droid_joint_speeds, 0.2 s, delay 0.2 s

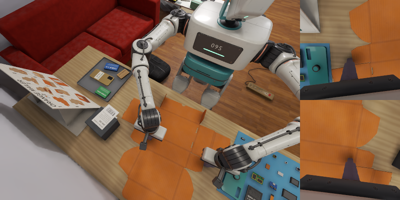R joints 95 8 -100 52 99 -86 37, 591 -75 15, 0 0 -100, 11 -99 0, 0. L joints 107 30 -119 75 111 -75 45, 557 213 12, 0 0 -100, 11 -99 0, 0. Torso joints 205. Base. Camera 741 20 735, -40 -25 -88, -53 85 0

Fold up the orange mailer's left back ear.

[0.00, 0.00, 0.00, 0.00, 0.00, 0.00, 0.00, 1.00, 0.08, 0.01, 0.05, -0.01, 0.03, -0.11, -0.01, 1.00, 0.000, 0.000, 0.000, 0.00]
